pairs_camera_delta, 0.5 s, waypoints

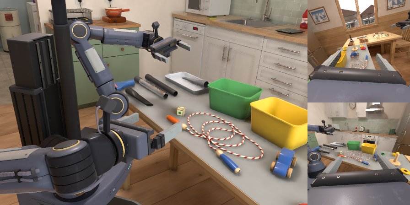R 1 46 604, 60 -26 76, 80 14 -58, 110. L 95 -197 1083, 54 43 -72, -82 46 -34, 110. Base. Camera 573, 2 -91 -42

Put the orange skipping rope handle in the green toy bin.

R: position x=+0 y=+0 z=+0 rotation rx=-0.1 ry=+0.0 rz=+0.0 | L: position x=-2 y=-1 z=+2 rotation rx=-0.1 ry=+0.0 rz=+0.0 | base forward=+7 left=-2 turn_left=+0.0
